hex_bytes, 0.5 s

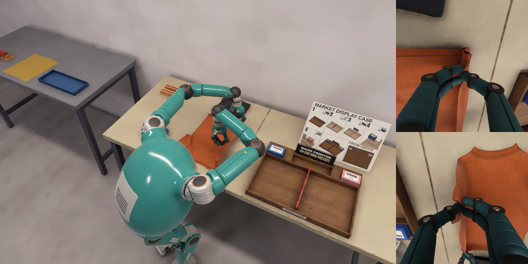R 119 1251 1155, 10 99 -6, -87 12 48, 0, tips 0 -8 144, 12 8 145, -12 7 145. L 257 1313 1391, 19 98 -11, 86 -22 -47, 0, tips 0 6 144, 12 -6 146, -12 -6 146. Base. Camera 2176, -1 71 71, 100 1 0

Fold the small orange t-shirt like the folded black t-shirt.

80AA0F8A49307FD806FFC8008008008008008008008008007FE72A8206EC805800FF4800800800800800800800800800800800800
